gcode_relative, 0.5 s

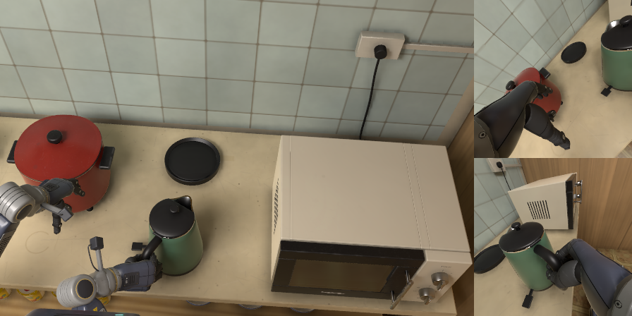R 424 2 143, 72 -2 -69, -4 -100 -1, 0, tips 15 39 124, 21 53 126, 4 54 125, -13 64 121, -28 50 109. L 504 210 216, 0 -1 -100, -96 26 0, 96, tips 15 12 123, 21 -106 124, 4 -106 125, -13 -107 122, -28 -104 102. Camera -155 -216 1380, 60 0 -80, 6 -100 4

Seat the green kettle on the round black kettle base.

T1 G91 G1 X-16.4 Y-54.0 Z0.1 A-0.3 B-3.8 C-3.7 S0.3
T1 M100 (index) 0.5 0.9 0.2
T1 M100 (middle) 0.0 -0.3 0.4
T1 M100 (ring) -0.1 -2.2 0.3
T1 M100 (little) 1.2 -0.5 0.2
T2 G91 G1 X-0.4 Y-0.5 Z0.2
